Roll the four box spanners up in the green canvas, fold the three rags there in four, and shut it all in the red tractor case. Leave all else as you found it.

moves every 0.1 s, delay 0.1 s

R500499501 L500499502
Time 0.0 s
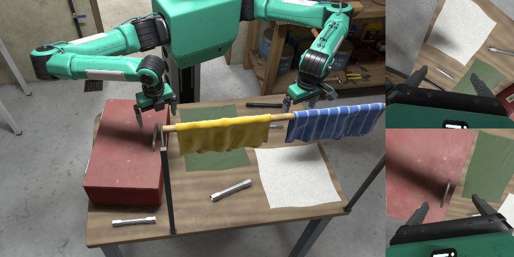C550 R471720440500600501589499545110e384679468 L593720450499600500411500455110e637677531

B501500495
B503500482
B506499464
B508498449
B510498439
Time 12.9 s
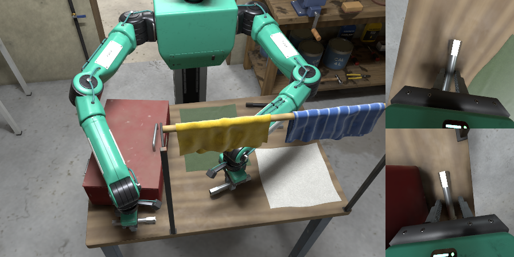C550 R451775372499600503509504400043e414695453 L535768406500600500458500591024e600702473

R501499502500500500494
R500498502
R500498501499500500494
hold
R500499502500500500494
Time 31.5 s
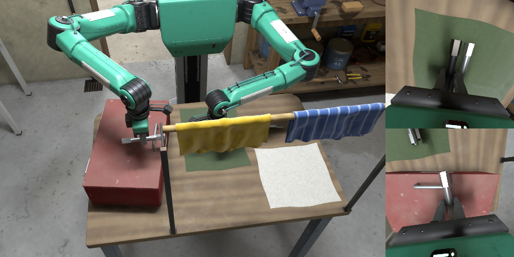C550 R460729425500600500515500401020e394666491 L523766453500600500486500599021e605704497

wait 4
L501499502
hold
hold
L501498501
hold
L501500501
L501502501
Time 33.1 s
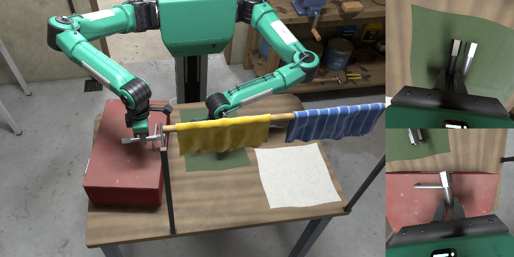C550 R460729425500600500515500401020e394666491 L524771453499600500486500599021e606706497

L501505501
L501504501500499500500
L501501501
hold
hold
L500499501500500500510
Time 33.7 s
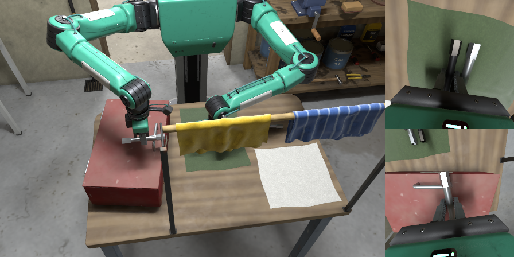C550 R460729425500600500515500401020e394666491 L524773453500600500485500599021e605707497

L500499501500500500505
hold
hold
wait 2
L501496501
L501493501
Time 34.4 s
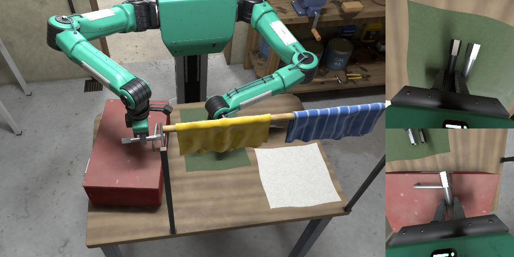C550 R460729425500600500515500401020e394666491 L524773453500600500485500599026e605707497

L501487502
L501484502500500500513
L500485503
L500489505500500500528
L500493508
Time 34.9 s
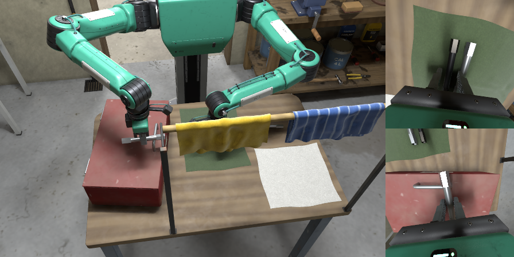C550 R460729425500600500515500401020e394666491 L524768454500600500485500599039e606705497

L500497509500500500515
L499501509
L499504507
L500508505500500500503
L500511503
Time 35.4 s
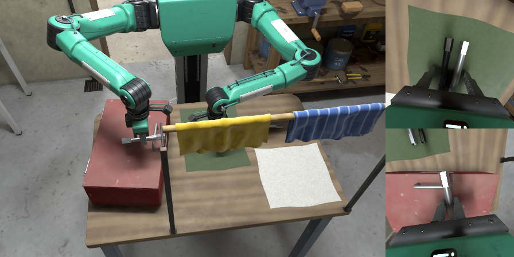C550 R460729425500600500515500401020e394666491 L523767457500600500485500599073e607704498

L500512502
L501511501
L501507501
L501503501
hold
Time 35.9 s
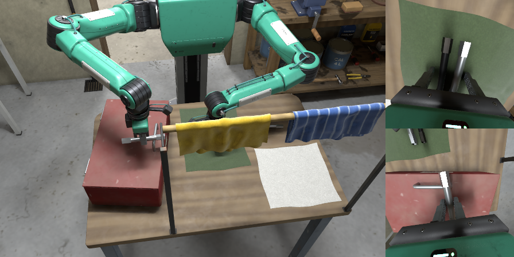C550 R460729425500600500515500401020e394666491 L523773458500600500485500599076e606708498

L501500501
hold
hold
L500499501500500500497
L500499502
hold
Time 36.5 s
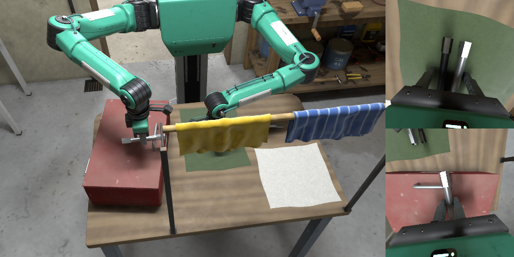C550 R460729425500600500515500401020e394666491 L523773458500600500485500599073e606708498

L501499502500500500497
L501499503
L500499503500500500497
L500499503
L500499503499500500497
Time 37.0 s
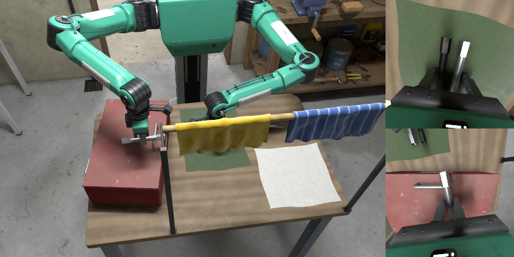C550 R460729425500600500515500401020e394666491 L523773458500600500485500599067e607708498

L501499503
L501499503500500500497
L500499503e498499499
L500499503500500500497e498499499
Le498499499
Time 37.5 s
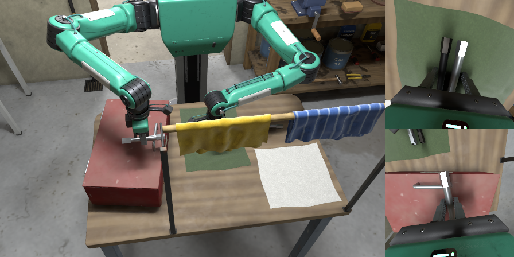C550 R460729425500600500515500401020e394666491 L523773460500600500485500599058e607708498

L500499502500500500497
hold
L501499501500500501497
hold
L501499501500500500497
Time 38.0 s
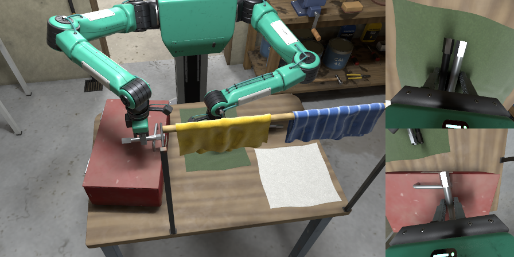C550 R460729425500600500515500401020e394666491 L523773460500600500485500599052e607707498

L500499502
L500499502500500500497
hold
hold
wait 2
L501497501500500500507
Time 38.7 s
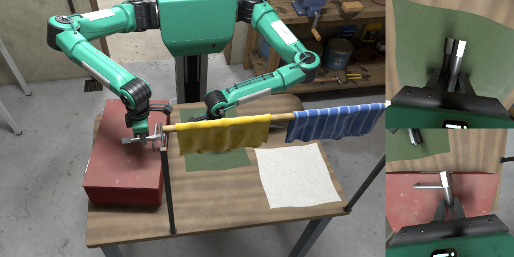C550 R460729425500600500515500401020e394666491 L523773460500600500485500599047e607707498

L501495501
L501490501500500500509
L503486502
L510482504499501500497
L519482508
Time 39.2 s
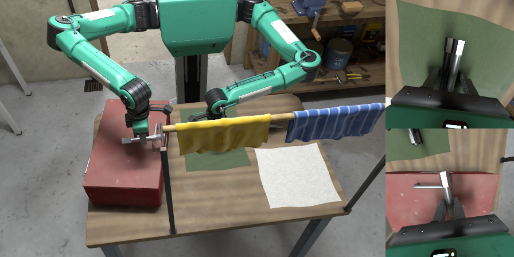C550 R460729425500600500515500401020e394666491 L523770460500600500485500599056e607706498

R502498502 L530483511500502500497
R503498503 L539486514e533492518
R508499505 L545488516501502500497e540492524
R516500510 L547490518500503500500e540494527
R526501516 L548492518500503500497e538497529
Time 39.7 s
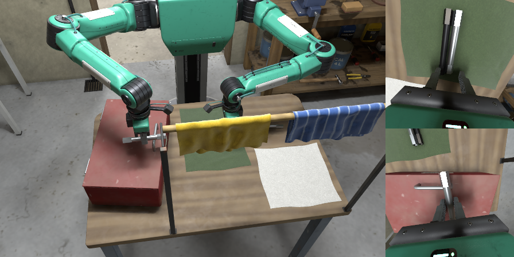C550 R461729426500600500515500401020e394665491 L540762466500600500488500599047e623701507

R535500521 L549493517500503500500e538497532
R541501524 L549498517501503500497e535498533
R544502526 L548504517501503500500
R544503526 L544508516500503500500
R544504525 L539509514500502500500
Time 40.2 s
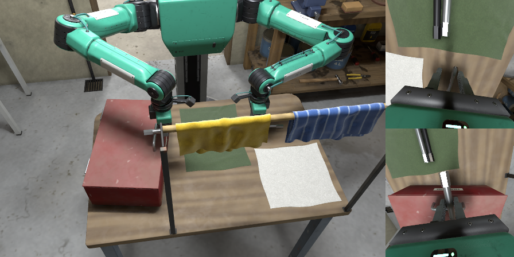C550 R479730436500600500515500401020e403663488 L565760475500600500494500600041e643700525

R542507524e529498489 L530508511500502499500
R541514523e531499489 L520505508
R538520520e531504488 L510503505
R537526518e532510487
R535529516e532512488
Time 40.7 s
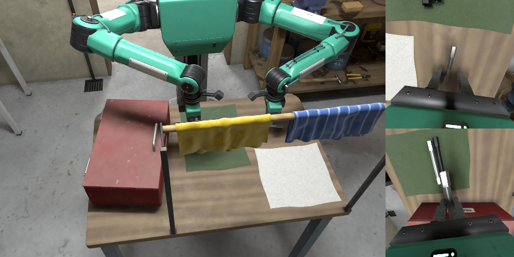C550 R502737448499600500515500401020e418662482 L579764480500600499497501600041e652701537

R532530515e531513489
R528529514e528514490
R523528512500500499500e523514492
R516525508
R510523504
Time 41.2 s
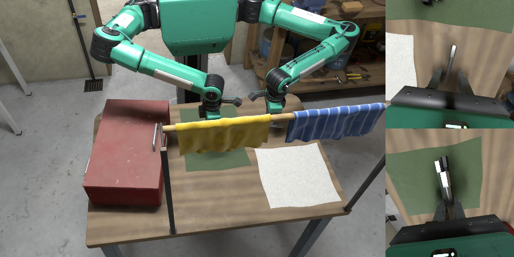C550 R519753455500600500515500401020e433668477 L580764480500600500497500600041e652701537

R506519502 L499498501
R503514502
R502508502
hold
R499500501
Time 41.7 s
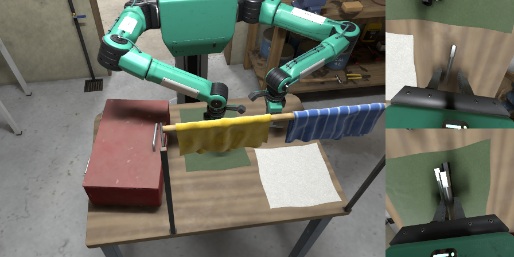C550 R523762457500600500515500401020e438673475 L580764480500600500497500600041e652701537

hold
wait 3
R498499501 L498499500
hold
hold
hold
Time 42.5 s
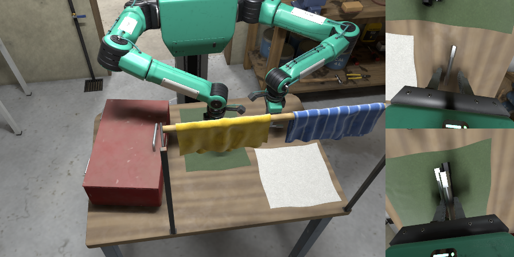C550 R523763457500600500515500401020e438674475 L579764480500600500497500600041e652701537

R499500500 L499502501500500500497
R499501500 L499504501
R500504500501500500500 L498508500
R501506499502500500500 L498512500500500500497
R501507498502500500500 L498514500
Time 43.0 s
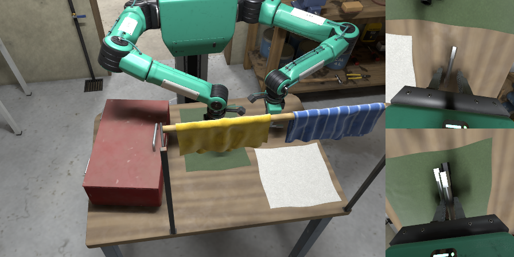C550 R523764456500600501515501401020e438675475 L579767479500600500497500600035e652702537

R500507498 L498514500
R500507500501500500500 L498511500
R500506501 L499508501
R499504501 L499505501
R499502500 L499503501
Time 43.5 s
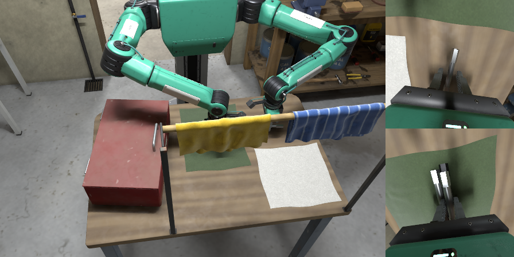C550 R523769456500600503515503401020e439678474 L579774479500600500497500600035e651706536

R499501500
hold
hold
R499499501
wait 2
R499499501500500500510 L499499500500500500494
R499499501500500500504
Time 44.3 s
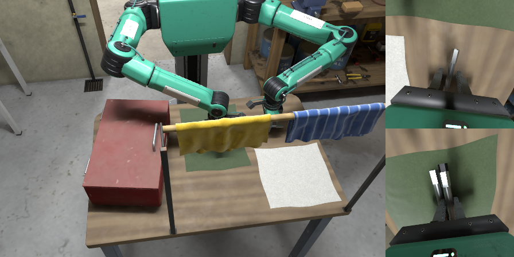C550 R523770455500600503515503401020e440679474 L579774479500600500497500600035e651706536

L499499501500500500494
hold
L499499501500500500494
hold
L499499501500500500494
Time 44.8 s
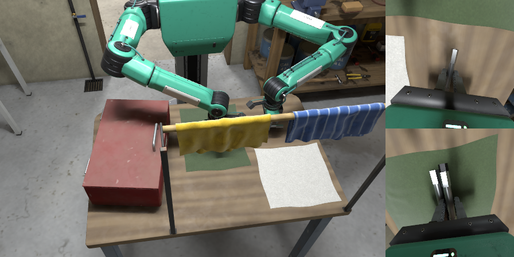C550 R523770455500600503515503401024e440679474 L579774479500600500497500600017e651706536

hold
L499499501500500500494
hold
R499499501500500500506
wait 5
R499497501
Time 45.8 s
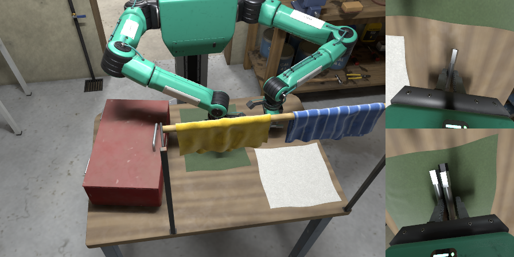C550 R523770455499600503515504401030e440679474 L579774479500600500497500600016e651706536

R499493501
R499487501
R498482501 L499497501
R496476499 L499492501
R493473497500500500504 L499487501
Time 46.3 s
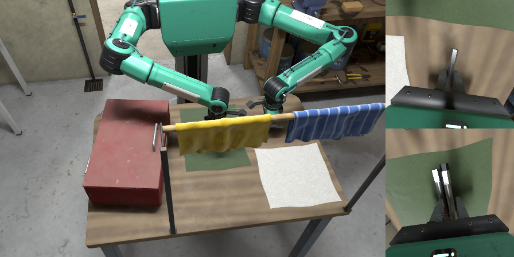C550 R523764455499600503515503401030e439677474 L579774479499600500497500600016e651706536

R486471493e488485505 L498482500
R479469488499500500505 L495479500e497490495
R473467484 L488479498e493489489
R468467481498500500505 L482482496500499499500
R465468480 L475486494500497499500
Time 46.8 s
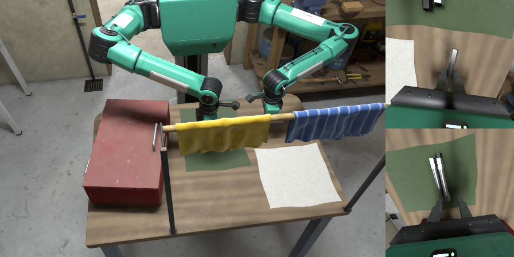C550 R514748449500600502515502401044e430668477 L576765478500600500497500600016e650702534

R464469479499500500500 L470489492500497500500
R462474479 L467490491500497500500
R459478480499500500500 L466491491499497500500
R458482481 L466492492499497500500
R458484482e477498509 L467494492500497500500e475497476
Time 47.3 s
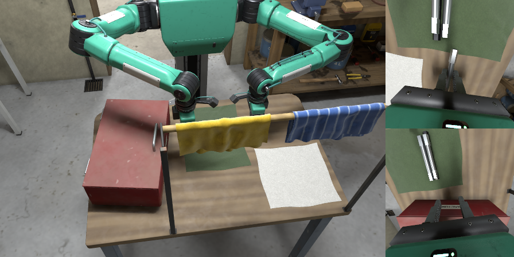C550 R493734437500600500515500401044e415664482 L560760474500600500491500600016e641700522

R465488485 L466496492500498501500e474497476
R473491489 L466499492
R484494494 L467502493499499500500
R492496497 L467503492
R498498500 L467503492500499500500
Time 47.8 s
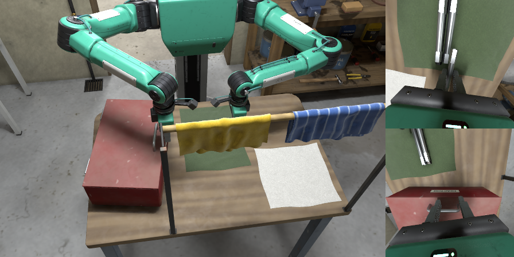C550 R479729431500600500515500401044e405664486 L542759469500600500488500599016e627700509

L467503493500498501500
L468503494e470502483
L471502494e474500486
L477501495
L484500497499499500500
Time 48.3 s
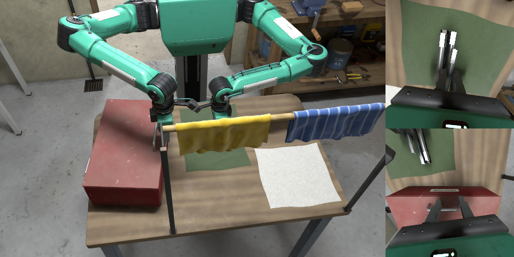C550 R478729431500600500515500401044e404664486 L525761464500600500486500599016e612701500

L492500499
L498499501500500500500
L501499501
hold
hold
L500499501
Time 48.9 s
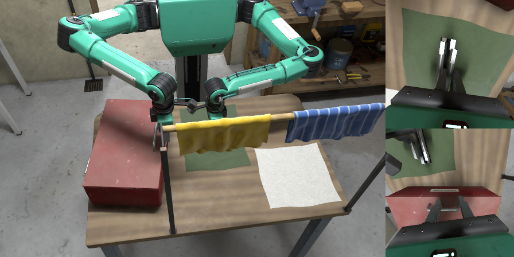C550 R478729431500600500515500401044e404664486 L522762464500600500486500599016e608701498

hold
R502499501 L501499501
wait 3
R500499502
L500501501
L501502501
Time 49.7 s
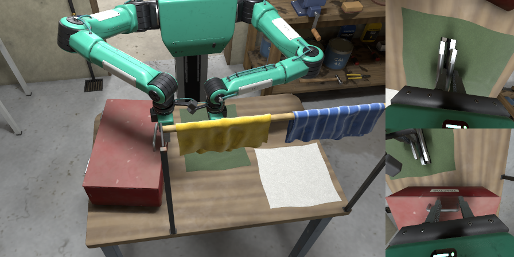C550 R479729431500600500515500401044e405664486 L522762464500600500486500599016e608701498

L501504501
L501505501
L500506500
L500505500
L500504500
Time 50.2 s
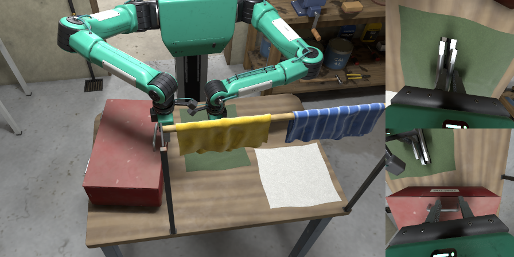C550 R479729431500600500515500401044e405664486 L522764463500600500486500599016e608703498

L501503501
hold
L500500501
hold
hold
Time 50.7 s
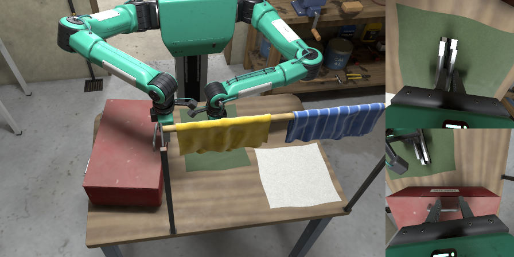C550 R479729431500600500515500401044e405664486 L522766463500600500486500599016e608704498

hold
L501499502500500500510
L501499502500500500505
hold
L500499501
hold
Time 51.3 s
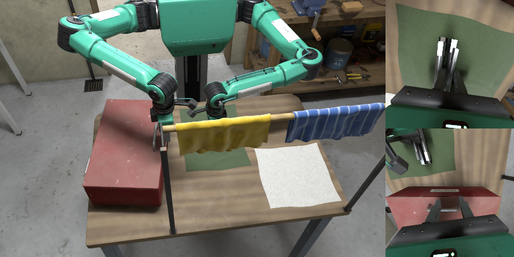C550 R479729431500600500515500401044e405664486 L522766463500600500486500599021e608704498

hold
hold
hold
hold
hold
